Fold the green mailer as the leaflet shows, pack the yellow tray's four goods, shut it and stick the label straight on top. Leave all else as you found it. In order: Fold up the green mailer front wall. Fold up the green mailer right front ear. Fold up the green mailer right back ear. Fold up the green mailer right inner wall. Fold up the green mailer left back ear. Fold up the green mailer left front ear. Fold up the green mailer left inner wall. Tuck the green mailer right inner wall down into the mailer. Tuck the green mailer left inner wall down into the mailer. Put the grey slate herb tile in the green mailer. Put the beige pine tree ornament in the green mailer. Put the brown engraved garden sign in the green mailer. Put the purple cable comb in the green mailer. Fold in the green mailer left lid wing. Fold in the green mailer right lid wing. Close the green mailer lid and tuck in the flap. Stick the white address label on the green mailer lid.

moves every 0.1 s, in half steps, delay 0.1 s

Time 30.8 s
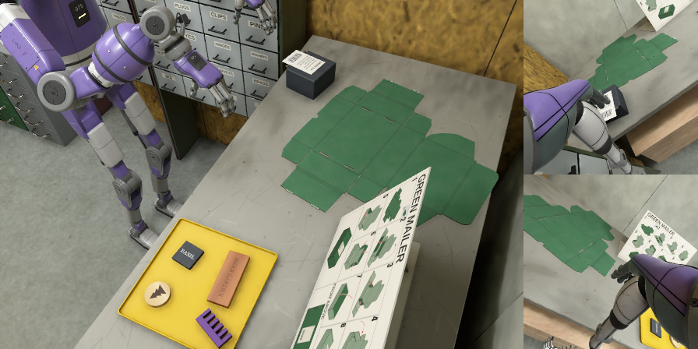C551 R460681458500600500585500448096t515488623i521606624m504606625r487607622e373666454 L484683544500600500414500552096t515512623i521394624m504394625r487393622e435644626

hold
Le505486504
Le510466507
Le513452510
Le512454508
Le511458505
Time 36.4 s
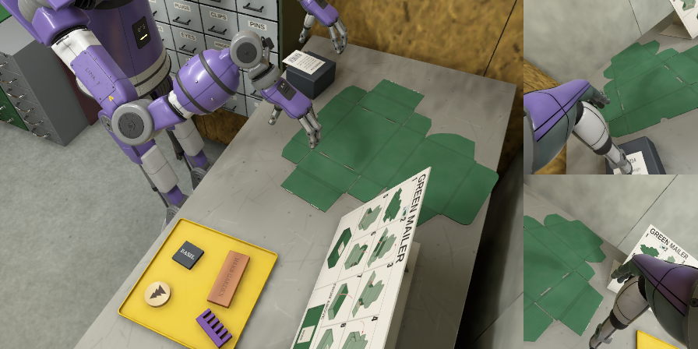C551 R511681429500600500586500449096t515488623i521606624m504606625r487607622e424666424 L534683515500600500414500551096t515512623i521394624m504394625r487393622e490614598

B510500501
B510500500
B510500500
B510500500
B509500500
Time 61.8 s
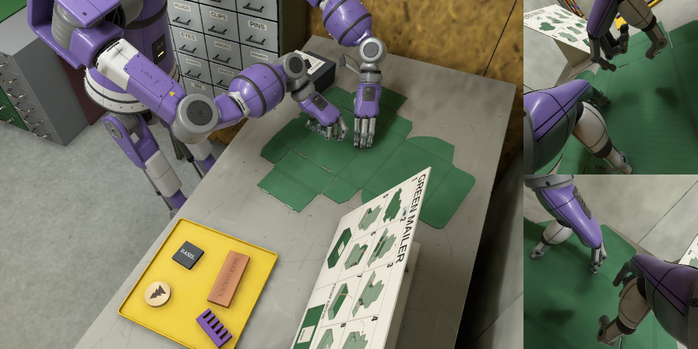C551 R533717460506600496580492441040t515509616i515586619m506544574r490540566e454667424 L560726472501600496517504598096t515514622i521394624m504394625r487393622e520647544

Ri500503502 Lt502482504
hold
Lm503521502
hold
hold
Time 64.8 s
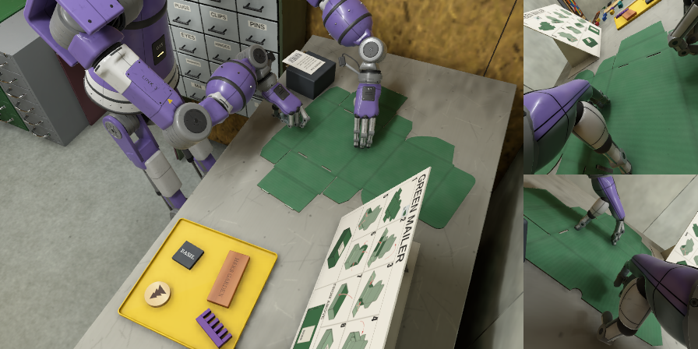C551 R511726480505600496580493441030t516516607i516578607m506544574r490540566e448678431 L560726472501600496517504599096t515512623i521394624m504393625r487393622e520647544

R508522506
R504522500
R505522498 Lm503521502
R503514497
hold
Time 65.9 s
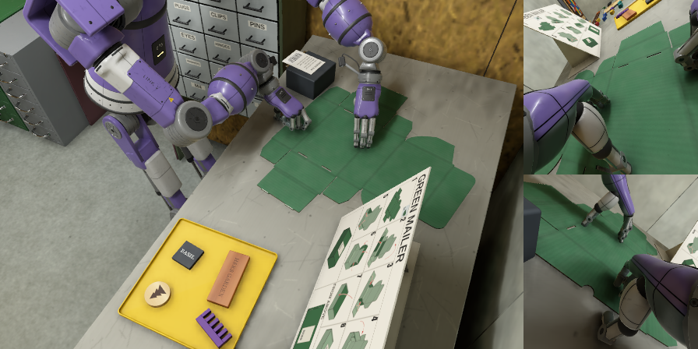C551 R512730482506600496580493441030t515516607i516578607m506544574r490540566e448679435 L560726472502600496517504599096t515513622i521394624m504394625r487393622e520647544

R517508486
R519508482
R516508483e506492492 Lt503482504
R512508488t501500500
hold
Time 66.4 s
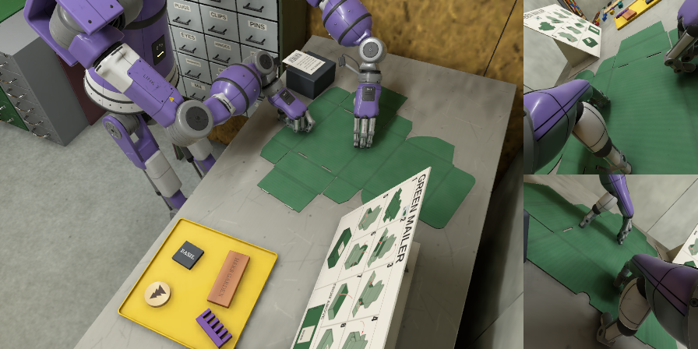C551 R515730480505600496581493441032t516514608i516578607m506544574r490540566e449678434 L560726472502600496517504599096t515513623i521394624m504394625r487393622e520647544

hold
R508508493t500502499
R509508491
R509506491
R509504491t500503499 Lt503483504m504520503
R508500493 Lt503484504
R508496493 Lt503485504
R510492493t499504499 Lt503486504
R510486492t499504498 Lt503487503
R511482490
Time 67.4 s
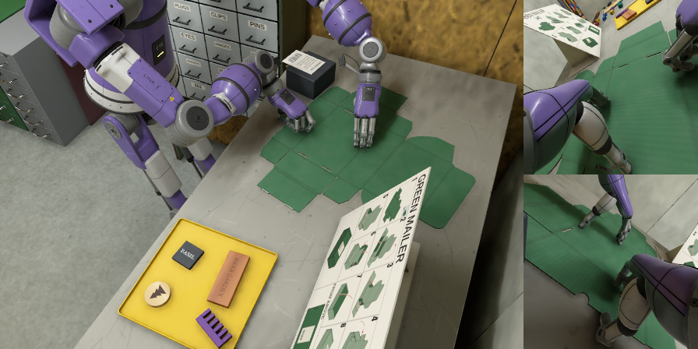C551 R515729480505600496581493441032t517514608i516578607m506544574r490540566e449678433 L560726472502600496517504599096t515512623i521394624m504394625r487393622e520647544

R511482490t499505497
R511488490t498505497 Lm503519502
Rt498506497 Lt502489504
L489542510
R510498492
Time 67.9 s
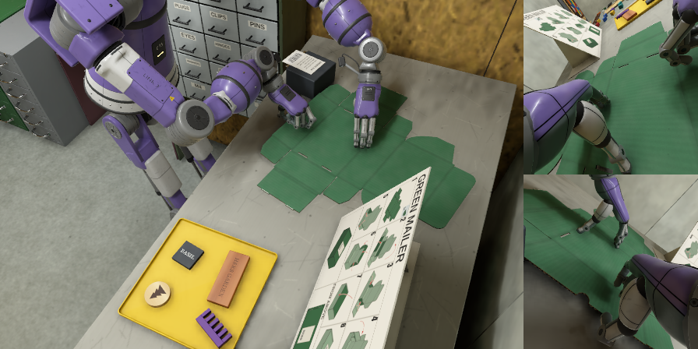C551 R515726479506600496581493441032t516514608i516578607m506544574r490540566e450677433 L560726472502600495517504598096t515511622i521394624m504394625r487393622e520648544

Rt498505496 Lt503488503
Rt498505496 Lt503488503
R511498490t498505496 Lm504518503
R515488487
R522478481
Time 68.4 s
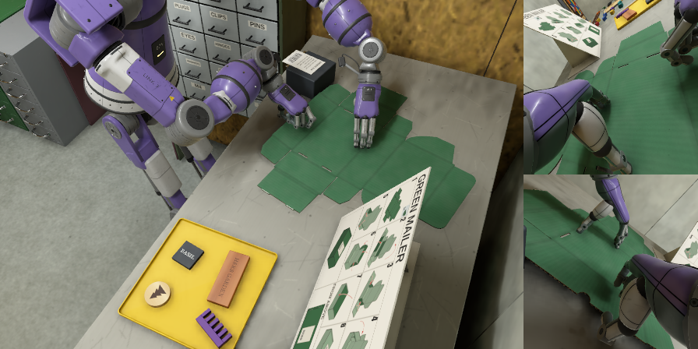C551 R515726479506600496581493442030t516516608i516578607m506544574r490540566e450677433 L560726472502600496517504599096t515513623i521394624m504394625r487393622e520647544

R527468475
R534464469 Lt502488503m504518503
R544462461e518472480
R552466453e519468478 Lm504518502
R561476444t500503497
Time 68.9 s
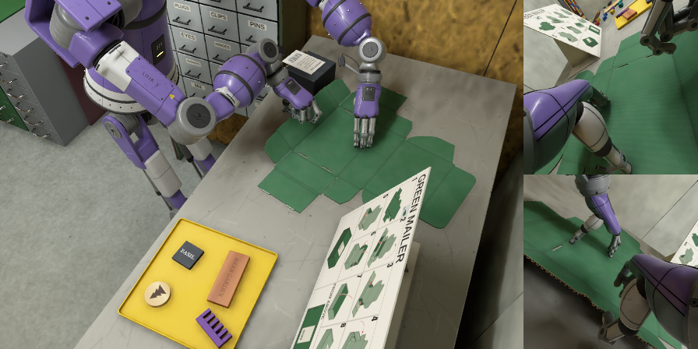C551 R519717476506600496581493442030t515516607i516578607m506544574r490540566e453673430 L560726472502600496516504599096t515512623i521394624m504394626r487393622e520647544

R564490441
R560508446t500499499 Lm504517502
R556520451
R549530456t500497499 L487540514m504516503
R543536463t500497500 Lt502487503
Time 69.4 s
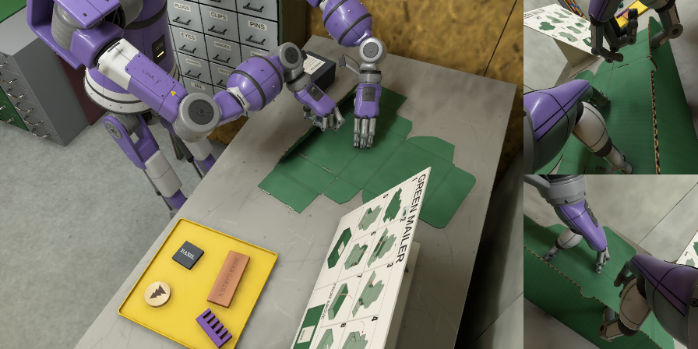C551 R533715463505600496581493441026t516519606i516578607m506544574r490540566e456668427 L560726472502600496517504599096t516513623i521394624m504395625r487393622e520647544

R529526476t500496500 Lm504516503
R509510489t500496501i500501502e501496494 L488540512t502487503
R476494495t500491509i499507510e487500476
R441480499t499484516i499511516e473508459
R420472492t499488515e461512447
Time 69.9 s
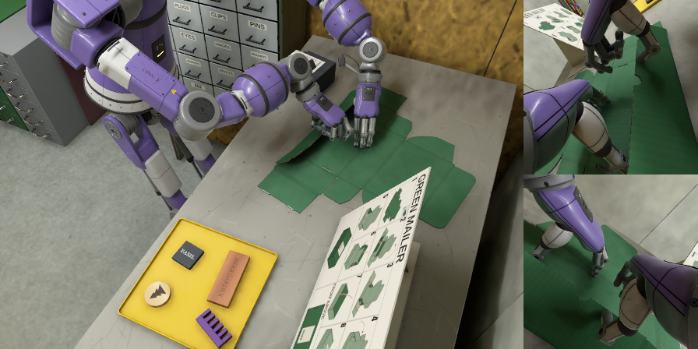C551 R536718459505600496580493441034t516513609i516581612m506544574r490540566e456667426 L560726472501600496516503599096t515512623i521394624m504394625r487393622e520647544

R415478479501498503500t499496508e453510439 Lt501489503
R415500470503490508500t499503502e442508434 Lt501490502
R424526470506484511500t499505500e438508439 Lt501492502
R450526479507488510500
R482512492504494506500t500500499 Lt501493502m503516503
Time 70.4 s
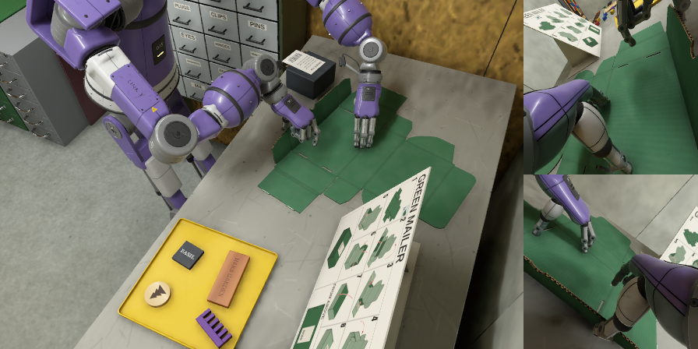C551 R514716455503600498584497446048t515504624i515590624m506544574r490540566e442670411 L560726472501600496516503599096t516513623i521394624m504394625r487393622e520647544

Lt501493501
hold
hold
Lt500494501m503515503
Lt500495501
R498506490 Lt500496500
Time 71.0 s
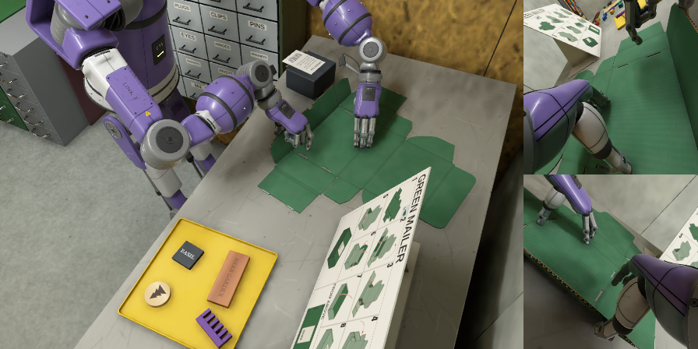C551 R512717454500600500586500448047t515504623i515590624m506544574r490540566e440670409 L560726472501600496517503599096t515512622i521394624m504394625r487393622e520647544

R481518465 Lm503516502
R476524443t499500500 Lt500495501
R502512444
R535496457
R553496465e520480496 Lt501493502m504514503
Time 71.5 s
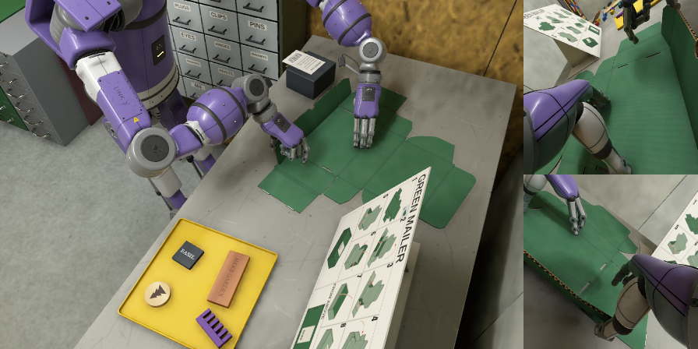C551 R510719444500600500586500448048t514504623i515590624m506544574r490540566e434670404 L560726472501600496517504599096t515514621i521394624m504395625r487393622e520647544

R556504473e527484504
R559508485e532490517
R561506501t500501500e536496527 Lm504514503
R559502520e541496534
R548500535 Lm504514503
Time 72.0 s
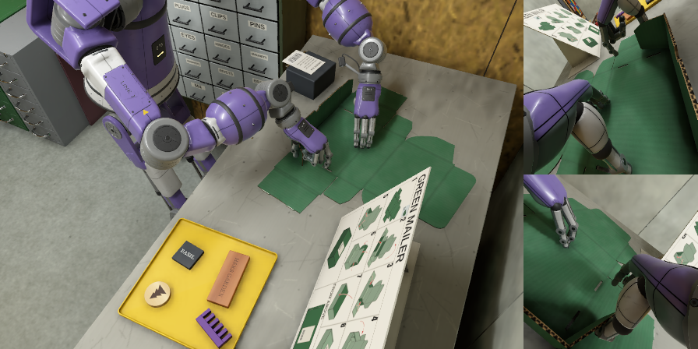C551 R524720440500600500586500448048t514504623i515590624m506544574r490540566e441666406 L560726472501600496517503599096t515513622i521394624m504394625r487393622e520647544

R537494545t500501500
R526494554
R514498557t501501500 Lm504514503
R502504558
R492510560t501500500 Lm503513503
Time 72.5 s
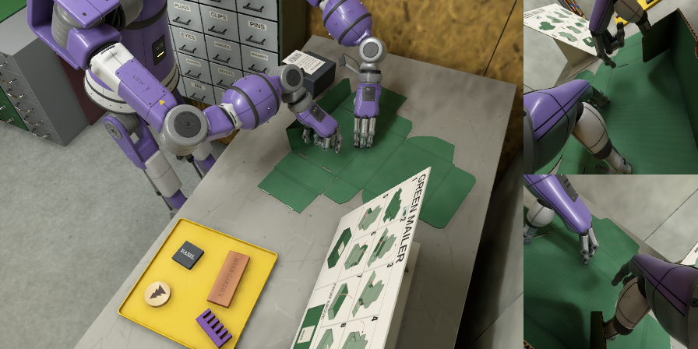C551 R531718453500600500586500448046t513505623i515590624m506544574r490540566e450666417 L560726472501600496517503599096t515513622i521394624m504394625r487393622e520647544

R488514550t500499500
R494510528t499499500e503502512
R498498499
R503470455
R495448429
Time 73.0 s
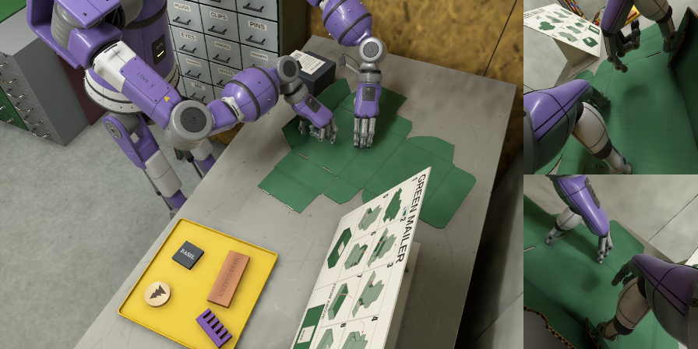C551 R529719460500600500586500449046t512505623i515590624m506544574r490540566e452668421 L560726472501600496517503599096t515513622i521394624m504394625r487393622e520647544

R479426431t502499500
R469426442t503499500e474468436
R488442431e476466443
R507466422499504502500t501502497i500496494e480472458
R516490441501518503500t501506492i501490486e495488487
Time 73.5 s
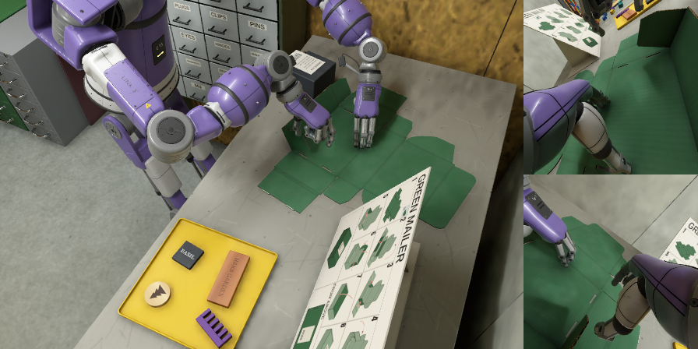C551 R524702441501600500586499448047t515504623i515589624m506544574r490540566e445661406 L560726472501600496517503599096t515513622i521394624m504394625r487393622e520647544

R514510465503530503500t501511486i501491487e507502508
R513520475505536504500t501513496i500493500m500500498r500500498
R514524474505538502500t500500497i500500497m500499500r500500499
R515528472504538502500t500500498i500499499m500499500
R515530472503538503500t500509495i501491495m500500499r500500499 Lm504513502
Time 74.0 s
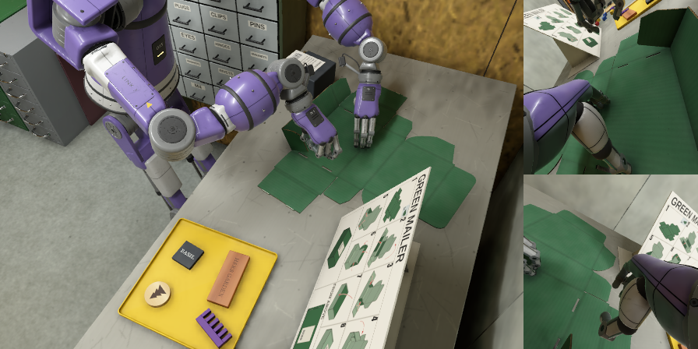C551 R527705432499600504567504426030t516515613i516578612m506543574r490540565e447660407 L560726472501600496517503599096t515513622i521394624m504394625r487393622e520647544

R516530470503538503500t500499497i500500497m500501500r500500501
R518530471504538502500t499500500i500500499
R515530472504538502500t500495497i499506498m500500501
R515530472505538504500i500503499
R514530474505538504500
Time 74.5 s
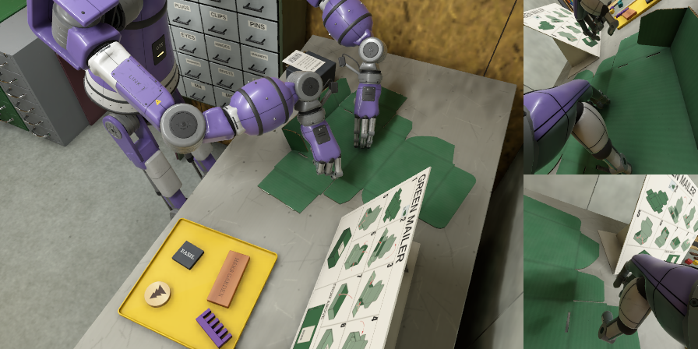C551 R530712425498600508538508408029t515516608i516577608m506544574r490540566e451663414 L560726472501600497517503599096t515513622i521394624m504394625r487393622e520647544

R513528475504538502500e522492528
R512526479502536501500 Lm504512503
R510528483501530503500
R508540486501516503500
R508550486
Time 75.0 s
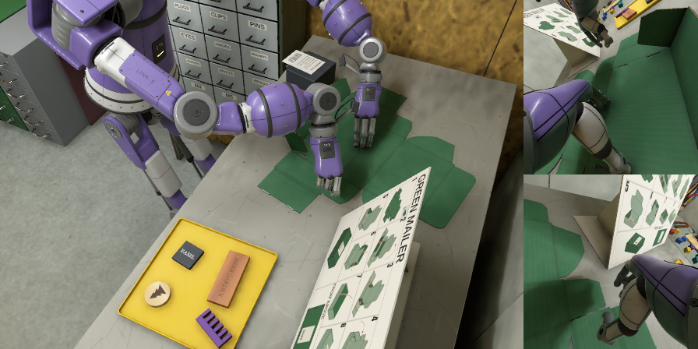C551 R533719419499599512508512401031t516515607i516578608m506544574r490540566e457661422 L560726472501600497517503599096t515513622i521394624m504394625r487393622e520647544

R506554492 Lt501495501
R505548498
R504530502 Lm504512504
hold
Lt501495501
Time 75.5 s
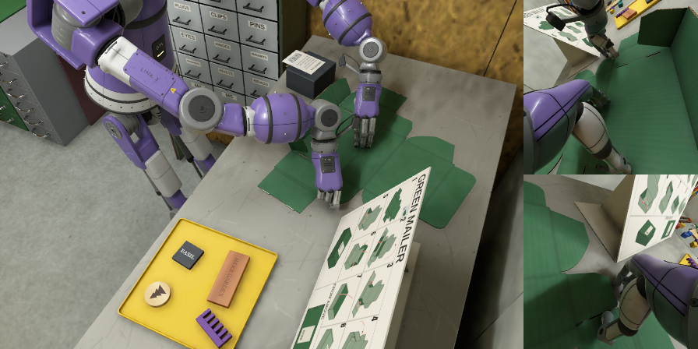C551 R533730418499599512507512401031t516515607i516579608m506544574r490540566e459663428 L560726472501600497517503599096t515512622i521394624m504393625r487393622e520647544

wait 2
Lm503513502
hold
R505502502
R509504509
R514504513
R515502511
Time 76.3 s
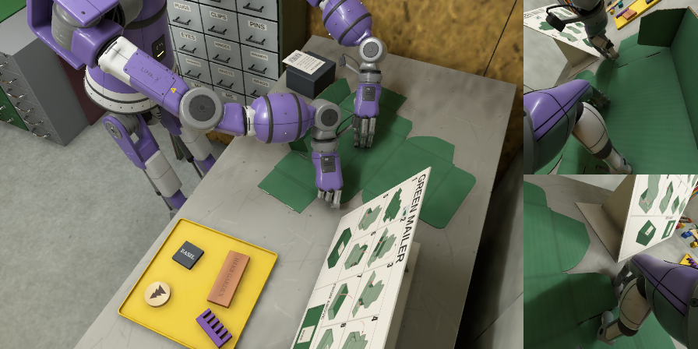C551 R534730419499599512507512401031t516515607i516578607m506544574r490540566e459663429 L560726472501600496517503599096t515513622i521394624m504394625r487393622e520647544

R513498510e510488502
R511488509e506486492
R512476508i500496500e504486486 Lt502494501m504512502
R515464511i501495499e504484491
R517462516i501494499e508482497
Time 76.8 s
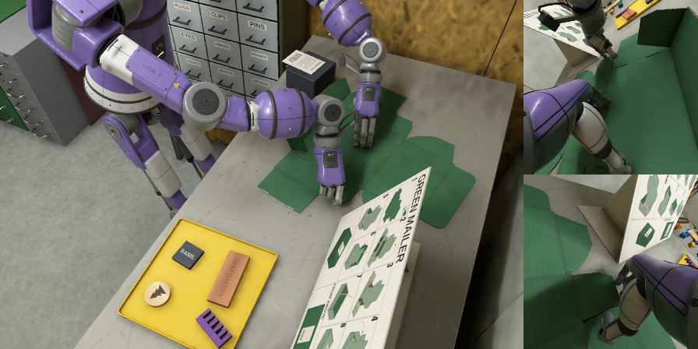C551 R535727420499599511506511401033t516515607i515583608m506544574r490540566e461661429 L560726472501600496517503599096t515513622i521394624m504394625r487393622e520647544

R520460523503498499500i501492498e514474502
R528462530503492499500e519466506 Lm504512503
R537468539502482501500i501491498e523462513
R540480547502470501500i501491499e523466513
R536496547504462502500e514480508
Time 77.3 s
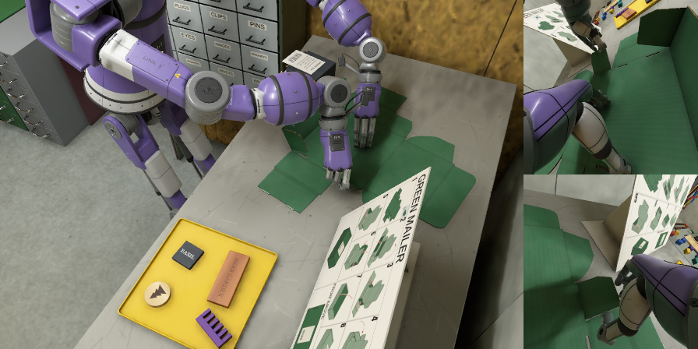C551 R539716424499599510510510401031t516515607i516579606m506544574r490540566e465653428 L560726472502600497517503599096t515513622i521394624m504393625r487393622e520647544

R527512541504460502500i500496503e505496504
R522522539504460502500i500499504
R517528534503460503500i499502506 Lt502495501
R521520527502460501500i499503503
R520520524502460501500i499503502 Lm504513503
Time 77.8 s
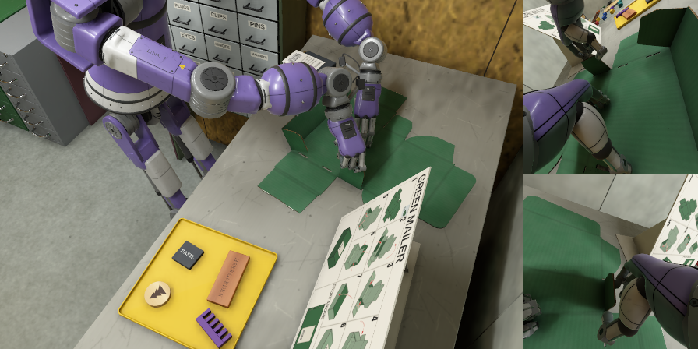C551 R546716434495599510543511410028t516515607i516574608m506544574r490540566e467651430 L560726472501600497517503599096t515512622i521394624m504393625r487393622e520647544

R517526521502460501500 L487538509
R516534518502462501500i500502500
R517544516501466498500i500502499
R513544515501472498500i500502499 Lm503513504
R507526508500486500500i500502499
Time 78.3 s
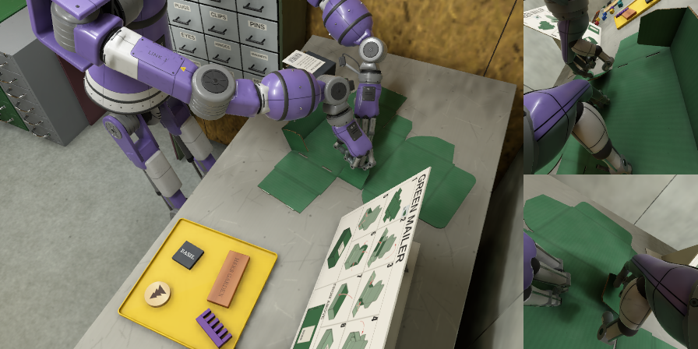C551 R550723439491599508571512430030t516515607i516577609m506544574r490540566e466654432 L560726472501600497517503599096t516512622i521394624m504393625r487393622e520647544

R498494490
R480458462
R464446435
R453462415 Lm503513502
R443474419i500499500
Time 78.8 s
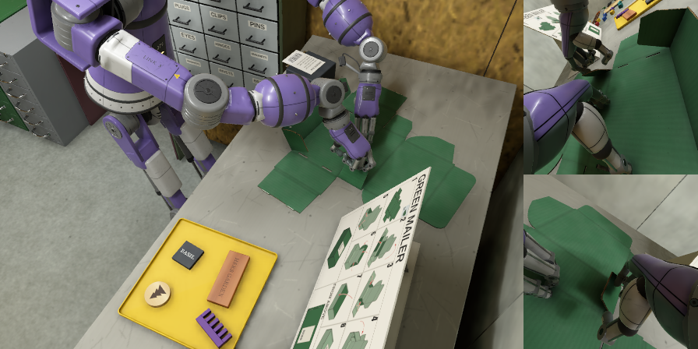C551 R546719434492599507575511435031t516515607i516579608m506544574r490540566e461653422 L560726472501600496517504599096t516512622i521394624m504393626r487393622e520647544

R429462435 Lm503513502
R429458459500494500500t501504500i501495500e435482415
R443476476499482497500t500504499i500496499m500500499r500500499e442484434
R456498486500472496500t500501500i500499500m500500501r500499500
R462510492501466494500t500502499i500497499m500500501r500500499
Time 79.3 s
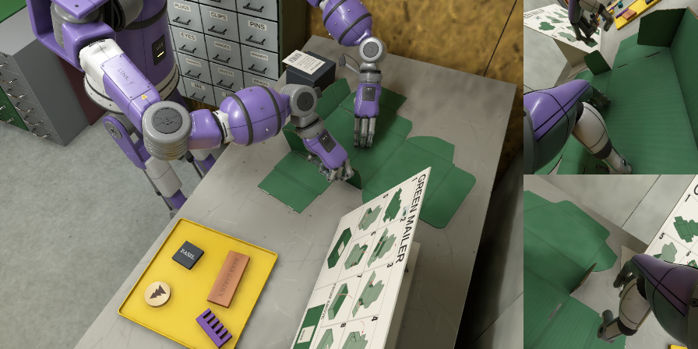C551 R529710419493600506579509439026t516518607i516575608m506544574r490540566e445651399 L560726472501600496517503599096t515513622i521394624m504394625r487393622e520647544

R464514492499464493500t501506499i501492498m500500498r500500498
R463518494497464492500t500501500i500499500m500500499r500501500
R463520494500464491500r500500501
R461522493500464491500i499504501m500500501
R460524491500462491500 Lt503495501
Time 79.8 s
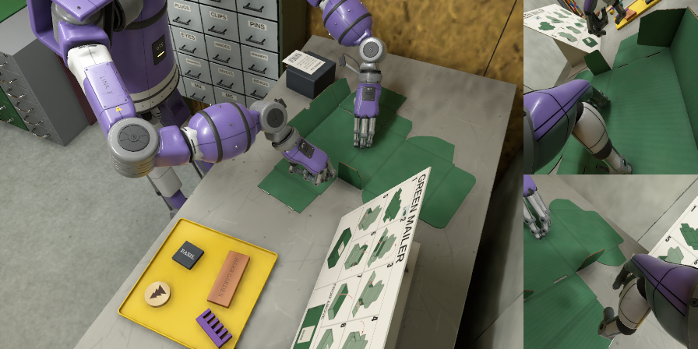C551 R519713418499600503595502468022t516521606i517573607m506543573r490540565e430652390 L560726472501600496517503599096t515513622i521394624m504394625r487393622e520647544

R462522492498462490500
R462522492498464490500e453486478
R461522493500464491500e456482480
R464520492500464491500e461484484
R468520494499462493500e466484487
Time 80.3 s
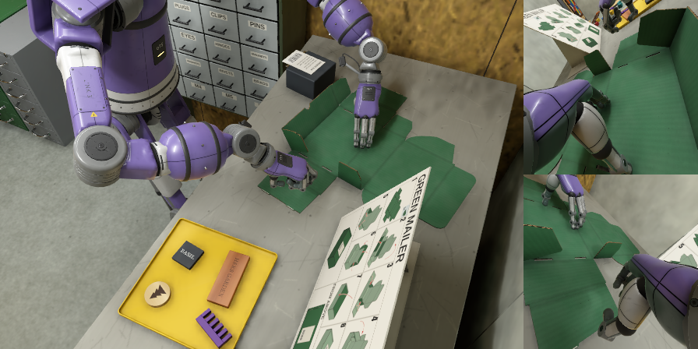C551 R509718416507600502600493501024t516520607i516574607m506544574r490540566e416650384 L560726472501600496517503598096t516513622i521394624m504394625r487393622e520647544

R476522495499468493500e480486491
R482532496500480496500
R490540498
R497544501500498500500
R503538503
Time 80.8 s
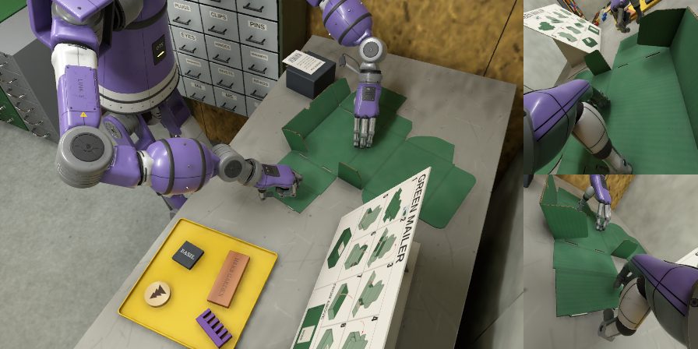C551 R502725415512599503596487524024t516520607i516574607m506544574r490540566e411648382 L560726472501600496517503598096t516513622i521394624m504394625r487393622e520647544

R504522502
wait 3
Rt501499500
hold
R505502502
R510502507 Lm504512502
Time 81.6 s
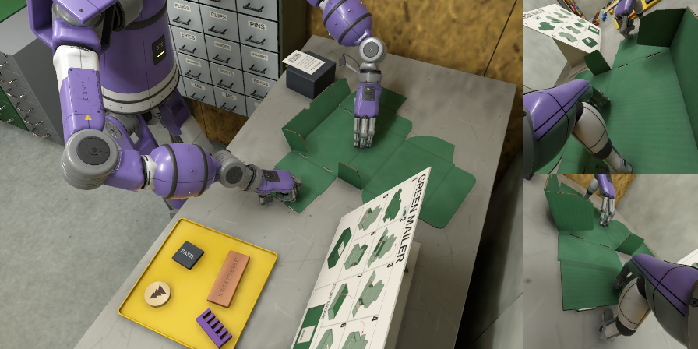C551 R502730415512599503596487524025t516519606i516574607m506544574r490540566e412651384 L560726472501600496517503598096t516513622i521394624m504394625r487393622e520647544

R513502510
R513502510
R511500509t500501500
R509494509
R510486507
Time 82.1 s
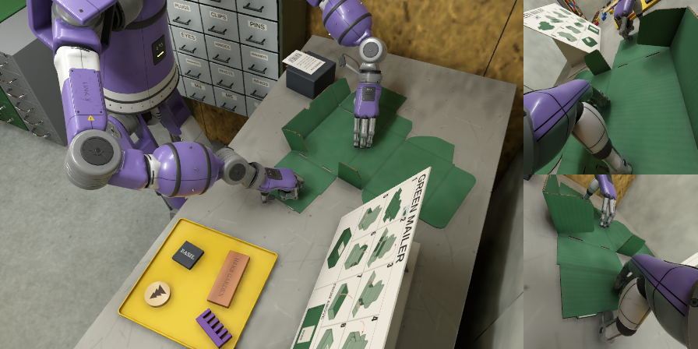C551 R504730417512599503596488524026t515517607i516574607m506544574r490540566e413652384 L560726472502600497517503599096t515513622i521394624m504394625r487393622e520647544

R510478507 L489540510
R513470510t503503498
R516462514t503504497 Lm504512503
R521458521
R527458528t504505497
